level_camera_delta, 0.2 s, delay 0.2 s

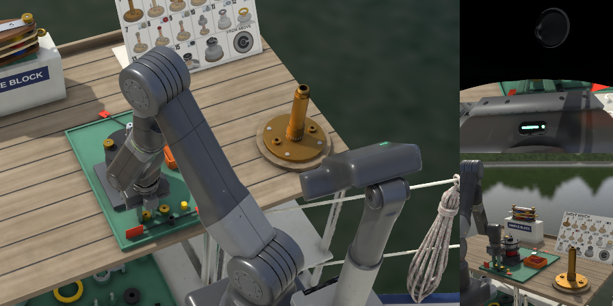R -109 1556 1126, 0 100 1, 89 0 45, 24. Base. Camera 1580, 5 76 65, 100 -6 0

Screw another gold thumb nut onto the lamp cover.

R500495500500500500476 B500500500
